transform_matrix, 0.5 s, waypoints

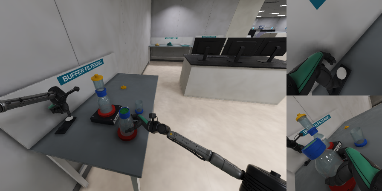R 519 148 73, -22 91 -34, 97 24 0, 78, tips 15 1 124, 21 93 126, 4 94 125, -12 94 122, -27 89 109. L 571 585 78, -1 1 -100, -36 -93 -1, 57, tips 15 -11 124, 24 -82 125, 6 -83 125, -10 -40 66, -21 -39 59. Base. Camera 150 9 532, 83 9 -55, 10 -99 -1
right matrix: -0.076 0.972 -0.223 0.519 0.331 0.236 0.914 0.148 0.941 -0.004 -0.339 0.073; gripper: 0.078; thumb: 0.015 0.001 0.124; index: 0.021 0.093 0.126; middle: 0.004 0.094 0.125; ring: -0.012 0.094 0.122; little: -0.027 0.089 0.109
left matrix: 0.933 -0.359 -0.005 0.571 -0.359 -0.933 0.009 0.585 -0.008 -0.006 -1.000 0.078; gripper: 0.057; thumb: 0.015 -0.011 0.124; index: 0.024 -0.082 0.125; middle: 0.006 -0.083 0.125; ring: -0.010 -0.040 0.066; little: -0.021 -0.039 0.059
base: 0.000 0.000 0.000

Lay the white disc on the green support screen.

right matrix: -0.076 0.972 -0.223 0.519 0.331 0.235 0.914 0.148 0.940 -0.004 -0.340 0.073; gripper: 0.063; thumb: 0.016 0.030 0.123; index: 0.020 0.076 0.126; middle: 0.004 0.085 0.125; ring: -0.012 0.089 0.123; little: -0.027 0.091 0.109
left matrix: 0.937 -0.350 -0.007 0.572 -0.350 -0.937 0.012 0.585 -0.011 -0.009 -1.000 0.070; index: 0.023 -0.083 0.125
